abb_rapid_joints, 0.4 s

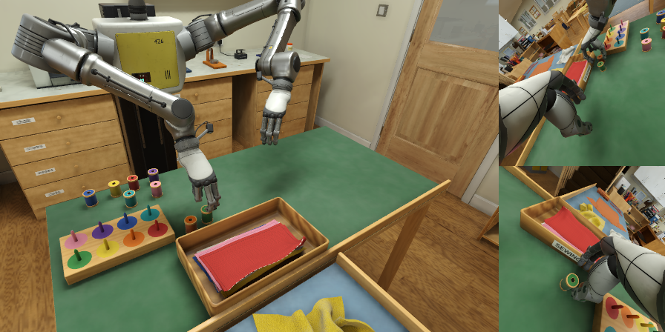R joints 97 37 -105 81 -113 49 -100, 713 -56 841, 0 -1 -100, 100 0 0, 49, tips 13 18 134, 26 84 135, 7 83 135, -11 43 72. L joints 111 70 -125 118 88 -17 21, 632 215 936, 0 -1 -100, -66 75 -1, 50, tips 13 -18 134, 25 -84 135, 7 -83 135, -11 -84 131. Torso joints 644. Base. Camera 1289 -302 1360, -69 47 -55, 54 84 4
T_ROB_R: MoveAbsJ [97.4,37.1,-105.5,81.2,-113.0,49.4,-100.0], vmax, fine, tool0;
T_ROB_R: g_MoveTo 49.2;
T_ROB_R: Set_thumb [13.2,18.1,134.2];
T_ROB_R: Set_index [25.6,83.6,135.5];
T_ROB_R: Set_middle [6.8,83.3,135.5];
T_ROB_R: Set_ring [-10.6,43.5,71.6];
T_ROB_L: MoveAbsJ [111.1,70.3,-124.9,118.3,87.9,-17.1,20.5], vmax, fine, tool0;
T_ROB_L: g_MoveTo 49.7;
T_ROB_L: Set_thumb [13.2,-17.8,134.0];
T_ROB_L: Set_index [24.8,-84.1,135.2];
T_ROB_L: Set_middle [6.7,-83.4,135.3];
T_ROB_L: Set_ring [-11.2,-83.9,131.3];
Set_torso [644.2];
Set_base [0.0,0.0,0.0];

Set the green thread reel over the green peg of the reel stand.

T_ROB_R: MoveAbsJ [96.7,36.1,-105.7,80.9,-114.3,49.1,-98.7], vmax, fine, tool0;
T_ROB_R: Set_thumb [13.0,17.8,134.2];
T_ROB_R: Set_index [25.4,83.1,135.7];
T_ROB_R: Set_middle [6.8,83.5,135.5];
T_ROB_R: Set_ring [-10.6,44.2,71.3];
T_ROB_L: MoveAbsJ [110.0,71.5,-122.6,118.4,92.1,-19.1,14.6], vmax, fine, tool0;
T_ROB_L: g_MoveTo 49.6;
T_ROB_L: Set_thumb [13.1,-17.9,134.0];
T_ROB_L: Set_index [24.9,-84.2,135.2];
T_ROB_L: Set_middle [6.6,-83.9,135.3];
T_ROB_L: Set_ring [-11.2,-84.5,131.8];
Set_base [-0.1,-0.1,0.0];
